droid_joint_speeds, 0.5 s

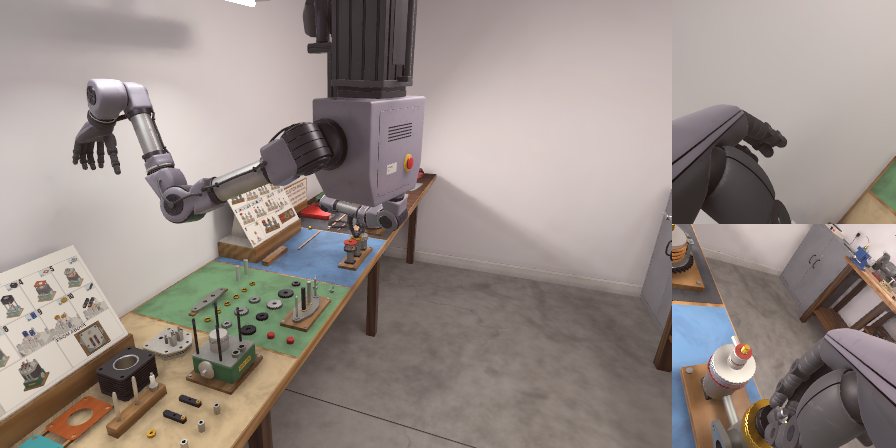R joints 5 17 88 -15 -113 119, 357 -480 951, 1 0 -100, -60 -80 0, 10, tips 14 32 125, 21 58 125, 5 54 124, -12 43 56, -28 41 51. L joints 56 27 95 27 -114 3, 593 425 1370, 0 0 -100, -100 0 0, 96, tips 15 12 123, 26 -105 124, 5 -106 125, -16 -106 122, -40 -102 103. Torso joints 789. Base. Camera -586 944 1618, 56 -75 -35, -80 -60 0

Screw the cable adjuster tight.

[-0.51, 0.12, 0.49, -0.05, 0.84, -1.16, 0.75, 0.000, -0.009, 0.000, 0.002, 0.015, 0.000, 0.000, 0.026, 0.001, 0.000, -0.007, 0.015, 0.000, -0.002, 0.008, 0.00, 0.00, 0.00, 0.00, 0.00, 0.00, 0.00, 0.000, 0.000, 0.000, 0.000, 0.000, 0.000, 0.000, 0.000, 0.000, 0.000, 0.000, 0.000, 0.000, 0.000, 0.000, 0.000, 0.000, 0.000, 0.000]
